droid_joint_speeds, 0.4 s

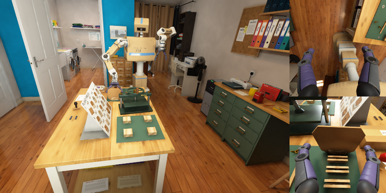R joints 34 49 -73 71 16 -27 169, 561 -462 890, 85 -17 -49, -20 -98 -1, 126, tips 0 -81 142, 0 81 143. L joints 124 10 -105 90 -82 33 -102, 389 128 1183, 0 0 -100, 0 -100 0, 126, tips 0 75 146, 0 -74 147. Torso joints 618. Base. Camera 1922 -652 1464, -85 33 -41, 34 94 5

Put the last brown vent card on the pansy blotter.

[-0.04, -0.23, 0.27, -0.40, -0.11, 0.24, -0.16, 0.00, 0.000, 0.027, 0.010, 0.000, -0.012, 0.007, 0.01, 0.00, 0.00, 0.00, 0.00, 0.01, 0.00, 0.00, 0.000, 0.000, 0.000, 0.000, 0.000, 0.000, -0.003, 0.000, 0.000, 0.000]
